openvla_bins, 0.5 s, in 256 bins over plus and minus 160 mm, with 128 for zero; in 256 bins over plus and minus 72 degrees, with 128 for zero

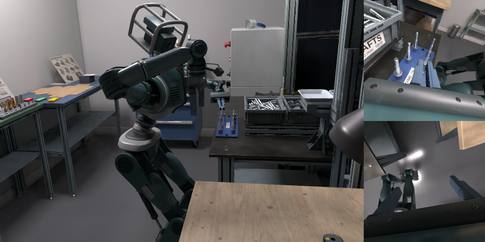R 57 -49 1175, 4 95 30, -27 30 -91, 110. L 226 -75 1844, 4 66 -75, -100 4 -1, 8. Base. Camera 1410, -4 -95 -30

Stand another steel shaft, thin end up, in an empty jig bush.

128 128 128 128 128 128 255 128 130 131 128 128 128 0 128 128 128
